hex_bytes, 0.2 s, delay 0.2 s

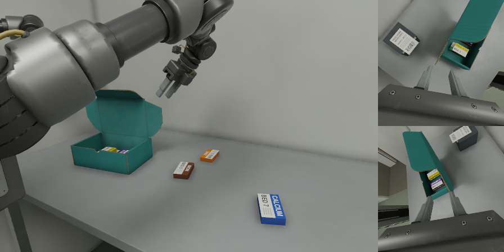R -91 144 861, -63 75 20, 55 25 80, 40. L -462 159 1007, 40 92 0, -10 4 -99, 40. Base. Camera 403, -1 29 96, 100 4 0

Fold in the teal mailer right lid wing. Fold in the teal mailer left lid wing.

80583782B7B071D72EA277E97B77EC7A37EB8A8A38800800800
